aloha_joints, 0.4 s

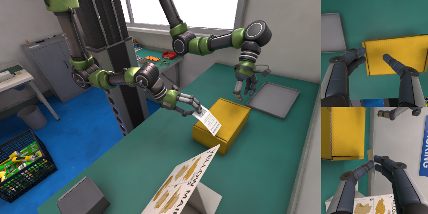R joints -16 -17 120 4 -73 -8, 511 -73 194, 86 38 -33, 30 13 94, 0, tips 0 -7 144, 12 5 146, -12 5 146. L joints -2 22 88 39 -103 88, 615 135 180, 18 2 -98, -21 -98 -5, 38, tips 0 28 145, 12 -27 147, -12 -27 147. Torso joints 721. Base. Camera 745 -477 602, -57 52 -63, 74 66 -12
[-0.040, 0.376, 1.530, 0.684, -1.806, 1.536, 0.30, 0.000, 0.028, 0.145, 0.012, -0.027, 0.147, -0.012, -0.027, 0.147, -0.274, -0.298, 2.102, 0.077, -1.272, -0.142, 0.00, 0.000, -0.007, 0.144, 0.012, 0.005, 0.146, -0.012, 0.005, 0.146, 0.721, 0.000, 0.000, 0.000]

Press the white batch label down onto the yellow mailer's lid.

[-0.040, 0.376, 1.530, 0.684, -1.807, 1.536, 0.30, 0.000, 0.028, 0.145, 0.012, -0.027, 0.147, -0.012, -0.027, 0.147, -0.611, -0.172, 1.825, -0.212, -0.956, 0.333, 0.00, 0.000, 0.003, 0.140, 0.012, -0.004, 0.142, -0.012, -0.004, 0.142, 0.721, 0.000, 0.000, 0.000]
